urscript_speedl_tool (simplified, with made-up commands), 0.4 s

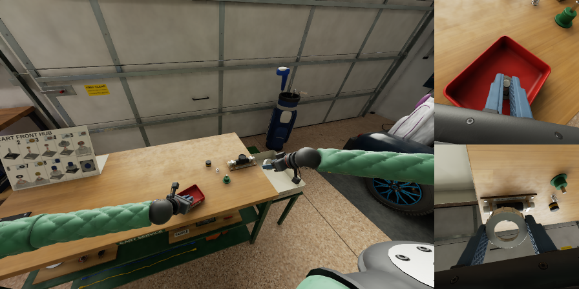R 268 544 522, -40 73 55, -83 -3 -56, 55. L -142 670 409, 33 67 67, 90 0 -44, 11. Head -14 38. Camera 699, 0 62 78, 100 0 0

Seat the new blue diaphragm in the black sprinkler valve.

right: speedl(in_tool([0.000, 0.000, 0.000, 0.00, 0.00, 0.00]), a=5)
right: rq_move(152)
left: speedl(in_tool([0.002, -0.002, -0.003, 0.00, 0.00, 0.00]), a=5)
left: rq_move(126)
set_head([0.00, 0.00])
